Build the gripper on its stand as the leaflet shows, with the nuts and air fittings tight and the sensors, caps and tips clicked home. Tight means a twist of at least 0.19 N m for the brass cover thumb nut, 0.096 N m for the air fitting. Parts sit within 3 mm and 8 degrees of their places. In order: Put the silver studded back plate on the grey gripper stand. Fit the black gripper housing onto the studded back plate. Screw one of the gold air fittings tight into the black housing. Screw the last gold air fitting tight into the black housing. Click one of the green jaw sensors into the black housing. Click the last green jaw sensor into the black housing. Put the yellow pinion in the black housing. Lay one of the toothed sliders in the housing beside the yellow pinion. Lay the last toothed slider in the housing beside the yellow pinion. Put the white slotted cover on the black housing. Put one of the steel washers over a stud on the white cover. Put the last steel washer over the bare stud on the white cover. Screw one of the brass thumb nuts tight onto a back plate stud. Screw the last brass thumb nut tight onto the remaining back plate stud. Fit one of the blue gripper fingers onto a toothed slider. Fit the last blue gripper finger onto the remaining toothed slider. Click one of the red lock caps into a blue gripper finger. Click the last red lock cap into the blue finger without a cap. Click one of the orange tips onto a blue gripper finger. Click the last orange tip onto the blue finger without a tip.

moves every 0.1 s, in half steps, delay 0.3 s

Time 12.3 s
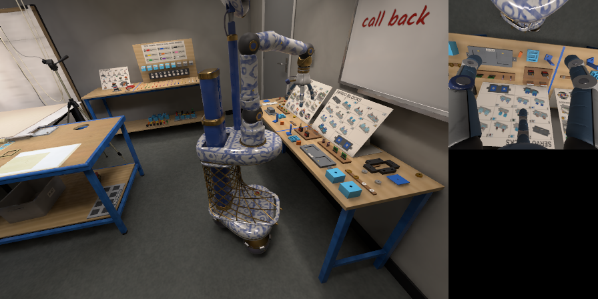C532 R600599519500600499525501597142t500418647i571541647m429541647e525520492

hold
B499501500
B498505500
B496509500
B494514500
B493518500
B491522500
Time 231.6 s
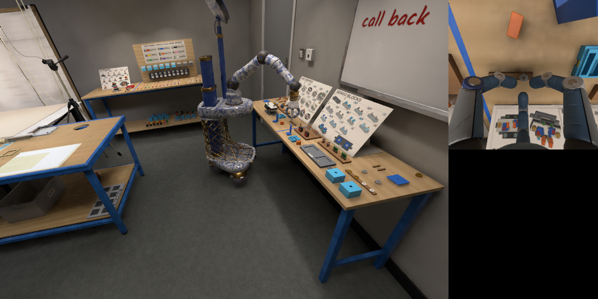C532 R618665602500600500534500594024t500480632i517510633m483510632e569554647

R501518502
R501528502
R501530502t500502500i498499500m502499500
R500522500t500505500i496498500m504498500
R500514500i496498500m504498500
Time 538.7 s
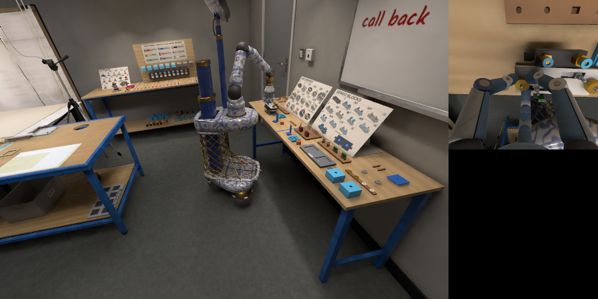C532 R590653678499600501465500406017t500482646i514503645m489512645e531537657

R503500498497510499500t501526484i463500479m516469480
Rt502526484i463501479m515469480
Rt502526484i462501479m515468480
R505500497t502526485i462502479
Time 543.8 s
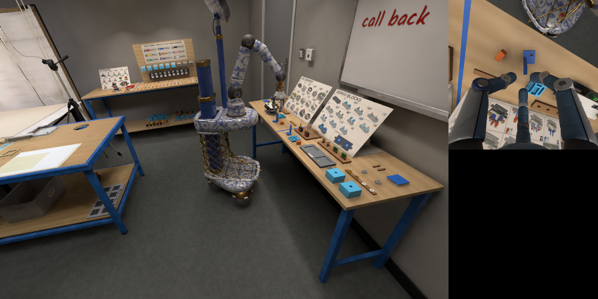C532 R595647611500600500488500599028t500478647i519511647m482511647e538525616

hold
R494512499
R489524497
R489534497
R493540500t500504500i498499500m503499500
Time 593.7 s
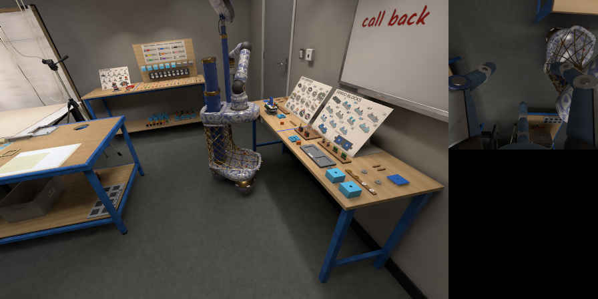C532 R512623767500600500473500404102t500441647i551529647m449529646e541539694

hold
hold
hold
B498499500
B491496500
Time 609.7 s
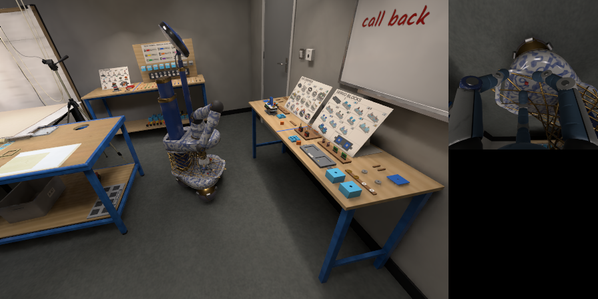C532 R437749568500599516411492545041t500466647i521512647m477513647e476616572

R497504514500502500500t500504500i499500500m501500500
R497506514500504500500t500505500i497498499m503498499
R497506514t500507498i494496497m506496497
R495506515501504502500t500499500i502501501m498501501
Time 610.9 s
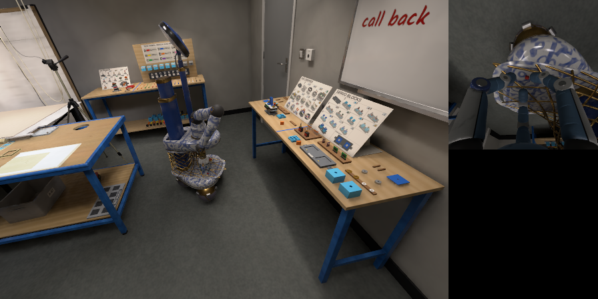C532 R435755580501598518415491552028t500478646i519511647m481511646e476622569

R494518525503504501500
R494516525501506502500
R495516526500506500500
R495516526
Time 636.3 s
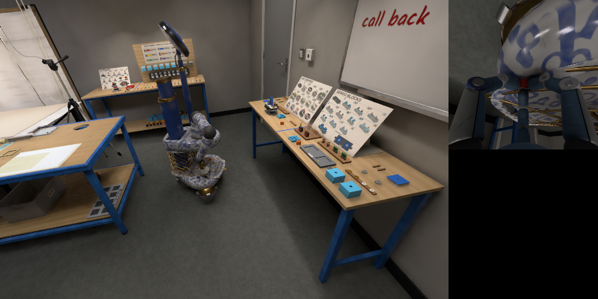C532 R434785589514596522452487587012t500485632i513509633m491505630e459653551

R500478500e500474500
R500476500i497494497
R500478500
hold
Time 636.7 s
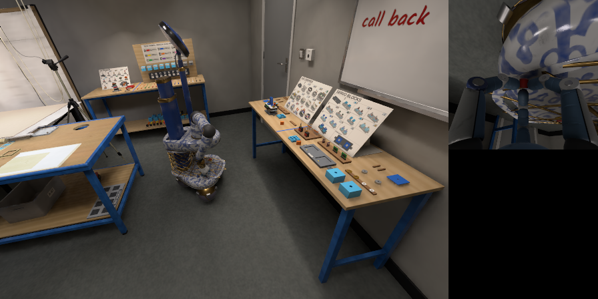C532 R434782589514597522452487587012t500485632i513509633m491505630e459650551

hold
R500500500
hold
hold
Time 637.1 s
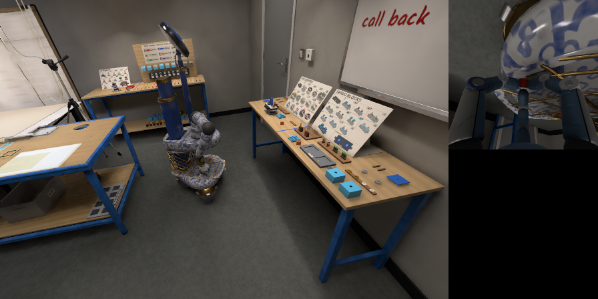C532 R434778589514597522452487587012t500485633i513509633m491505630e459646551

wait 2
R503494489498498501500
R503488477498496501500
R506482464498494501500
R508476453498492501500
R511470446497490502500
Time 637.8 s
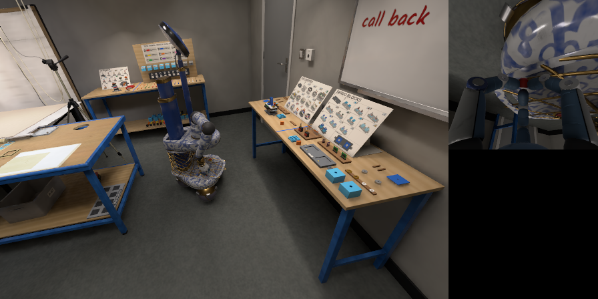C532 R435778588514597522452487587012t500485633i513509633m491505630e459645551

R512468443497486502500
R515468444496482500500
R518466445496480500500
R522464444494478501500
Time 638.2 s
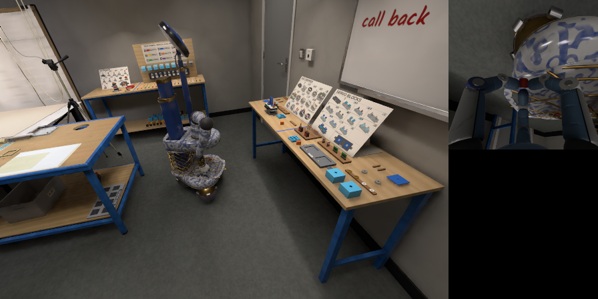C532 R436773578511597521447488584012t500485633i513509633m491505630e456635552

R527462444494472501500
R534456441493464500500
R541450440492456498500
R548446440492448498500
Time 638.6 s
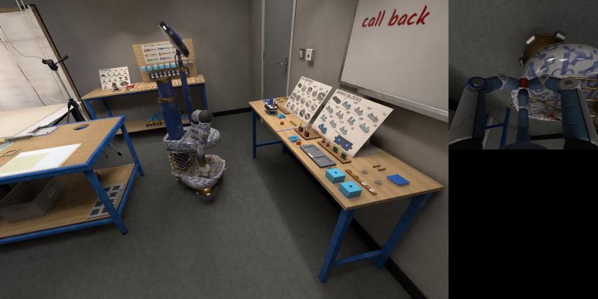C532 R440765565508598518435491575012t500485633i513509633m491505630e457625556

R555444445490440499500
R562442455490434499500
R566442469492432498500
R568444489493430497500
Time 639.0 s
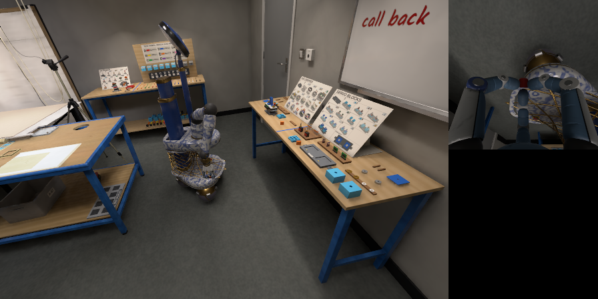C532 R448755551503599514414496550012t500485633i513509633m491505630e466616565

R571448508493428497500
R574450529495428496500
R575452546495428496500
R576454559498428497500
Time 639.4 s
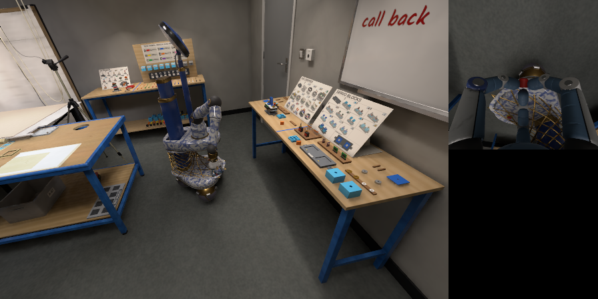C532 R462742543499600509400499501012t500485633i513509633m491505630e474608577

R577456568498428497500
R575456569498430497500
R575456569498430497500
R571458574498428497500
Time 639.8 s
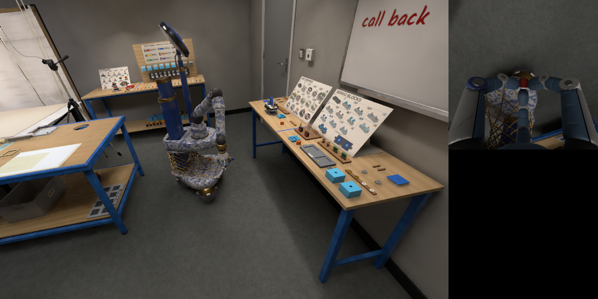C532 R479731552498600504415501447012t500485633i513509633m491505630e476598591

R565460580498428497500
R558464587499428498500
R550468593497430499500
R541470601500432500500
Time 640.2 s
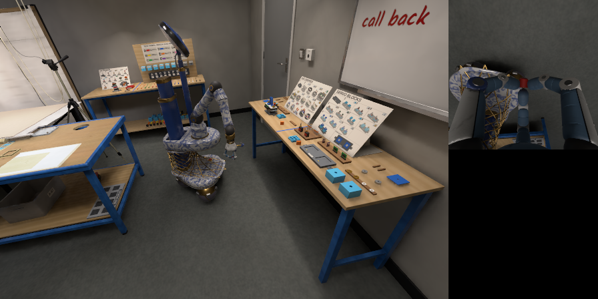C532 R496722567499600501455501411012t500485633i513509633m491505630e475590605

R533474604500432500500
R529476604500432500500
R525478606500434500500
R525478606503434501500
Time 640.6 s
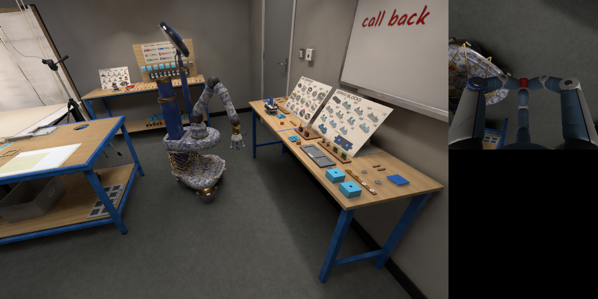C532 R507714587500600500508500400012t500485633i513509633m491505630e472584618

R524478607503434501500
R518480609500436500500
R511480610500436500500
R504482610503436501500
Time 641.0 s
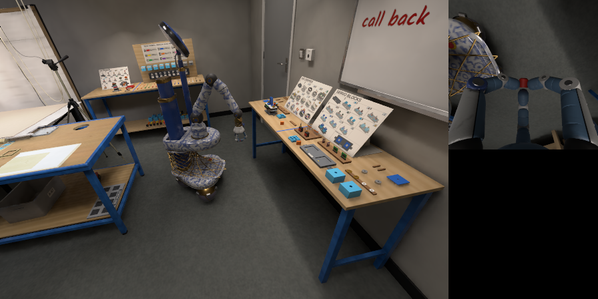C532 R514709610500600499557500418012t500485633i513509633m491505630e468581627

R494486609503436501500
R485488610500438500500
R478488610500438500500
R473490608503440501500
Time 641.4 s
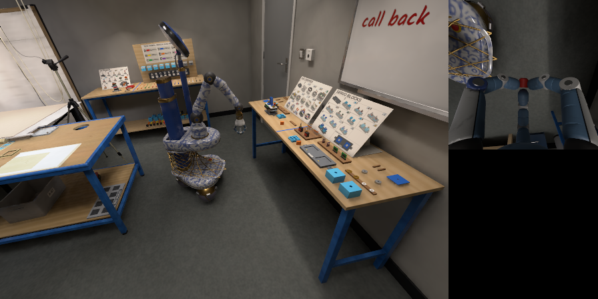C532 R517705635500600499589500455012t500485633i513509633m491505630e465579634

R472492607503442501500
R471492605501442502500
R469492603500444500500
R472492592502448499500
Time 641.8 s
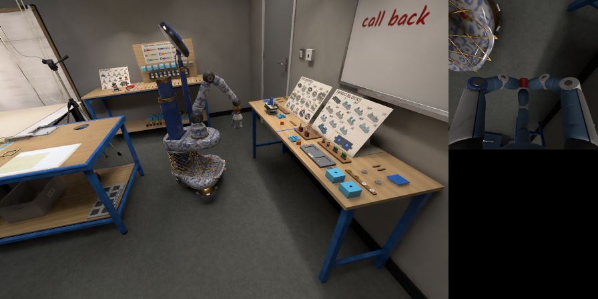C532 R514702659500600499600500501012t500485633i513509633m491505630e462579640

R476494580503456501500
R481496565501464502500
R485496552501470502500
R490496537502480499500
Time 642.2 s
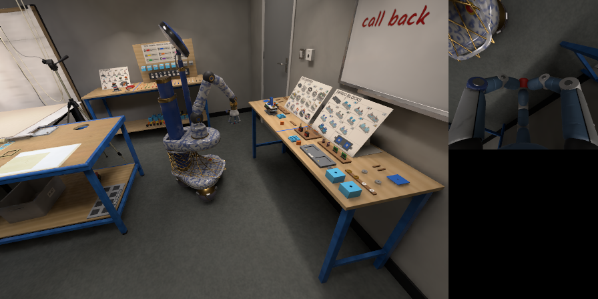C532 R508701682500600499590500543012t500485633i513509633m491505630e462580647

R493498523502488499500
R496498512
hold
hold
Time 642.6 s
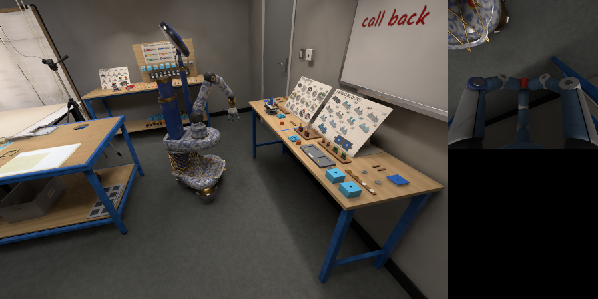C532 R505700693500600499578500562012t500485633i513509633m491505630e463581651

hold
hold
Rt500503499
R500494500e498494504
R500484500e498484504
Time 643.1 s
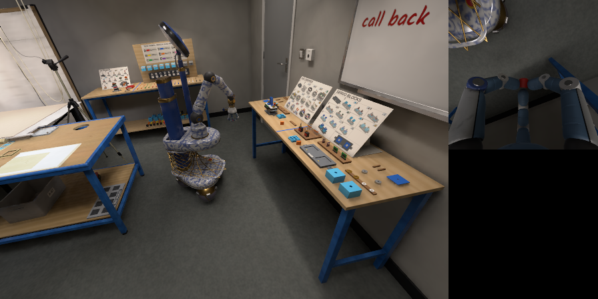C532 R504700695500600500577500564012t500485633i513509633m491505630e463582651

R500474500e501472502
R502464499e501464502
R500454500e499458498
R500446500e495456496
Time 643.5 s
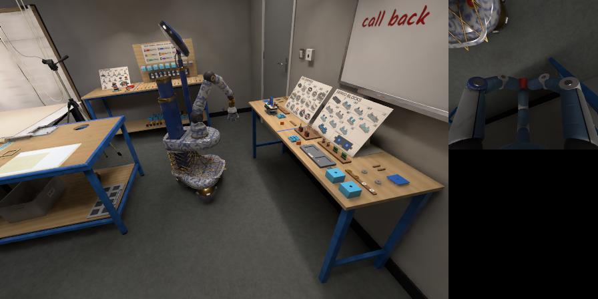C532 R504698695500600500577500564012t500485633i513509633m491505630e463580651

R500452500e496458498
R500460500e500460500
R500462500e501460502
R499458498e500460500
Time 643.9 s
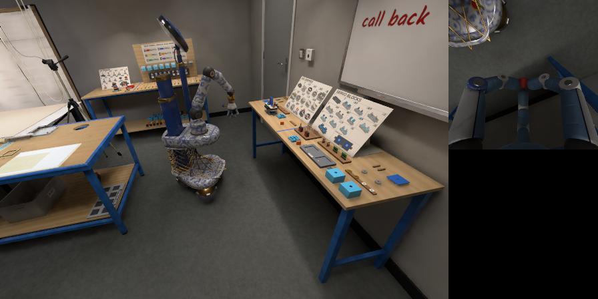C532 R504688695500600500577500564012t500485633i513509633m491505630e462571651

R500460500e500460500
R500460500e501460502
R500460500e501460502
R500458500e500460500
